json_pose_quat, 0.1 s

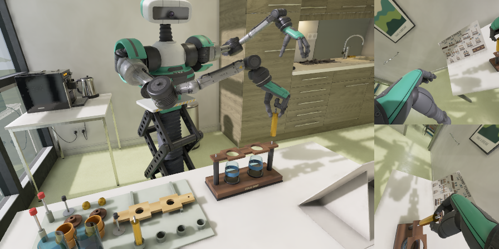R 558 123 1024, -1 0 -100, 77 64 -1, 7, tips 15 31 124, 15 62 125, 7 45 62, -10 43 56, -22 42 51. L 410 489 1205, 0 0 -100, -100 1 0, 96, tips 15 12 123, 21 -106 124, 4 -106 125, -13 -107 122, -28 -104 102. Base. Camera 952 -597 1309, -74 55 -38, 62 79 -5
{"right": {"position": [0.558, 0.123, 1.024], "rotation": [0.005, -0.422, -0.907, 0.002], "gripper": 0.007, "thumb": [0.015, 0.031, 0.124], "index": [0.015, 0.062, 0.125], "middle": [0.007, 0.045, 0.062], "ring": [-0.010, 0.043, 0.056], "little": [-0.022, 0.042, 0.051]}, "left": {"position": [0.410, 0.489, 1.205], "rotation": [0.002, 0.704, -0.710, -0.002], "gripper": 0.096, "thumb": [0.015, 0.012, 0.123], "index": [0.021, -0.106, 0.124], "middle": [0.004, -0.106, 0.125], "ring": [-0.013, -0.107, 0.122], "little": [-0.028, -0.104, 0.102]}, "base": [0.000, 0.000, 0.000]}

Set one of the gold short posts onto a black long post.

{"right": {"position": [0.558, 0.123, 1.018], "rotation": [0.005, -0.422, -0.906, 0.002], "gripper": 0.000, "thumb": [0.017, 0.050, 0.117], "index": [0.018, 0.043, 0.118], "ring": [-0.010, 0.043, 0.055], "little": [-0.021, 0.042, 0.051]}}
